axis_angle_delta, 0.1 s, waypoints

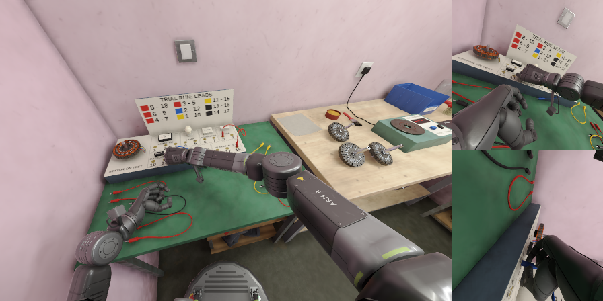R 575 249 922, 82 29 -50, -32 95 2, 0, tips 13 37 105, 18 57 109, 7 45 63, -10 43 56, -22 42 51. L 340 197 962, 44 -76 -47, -87 -50 0, 11, tips 18 -28 106, 18 -66 108, 6 -43 74, -10 -40 66, -21 -39 60. Base. Head 0 45. Camera 70 0 1457, 71 0 -71, 0 -100 0

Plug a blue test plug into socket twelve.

right position: 0.0 -0.6 -2.2; rotation: -0.64 0.59 -0.49 0.9; thumb: 0.8 2.3 -1.6; index: 0.6 -2.4 -1.9; middle: 0.0 0.0 0.0; ring: 0.0 0.0 -0.1; little: 0.0 0.0 0.0
left position: 0.2 0.1 -0.1; rotation: 0.46 0.88 -0.15 0.1; gripper: 1.1; thumb: 0.0 0.0 0.0; index: 0.0 0.0 0.0; middle: 0.0 0.0 0.0; ring: 0.0 0.0 0.1; little: 0.0 0.0 0.0
base: 0.0 0.0 0.0
head: -0.8 -0.5
